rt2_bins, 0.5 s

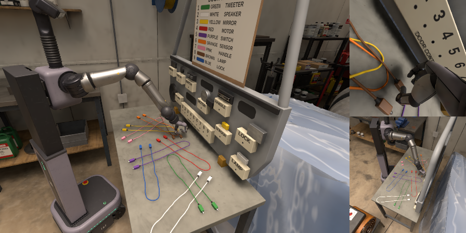R 483 -532 25, -5 -11 -99, 87 -49 1, 15, tips 14 20 91, 14 59 91, 5 36 63, -8 34 55. Base. Camera -293 -1093 673, 69 55 -48, 64 -77 3

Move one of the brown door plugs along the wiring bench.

0 127 127 116 128 128 128 206 128 128 128 128 128 128 128 128 128 128 128 128 128 128 128
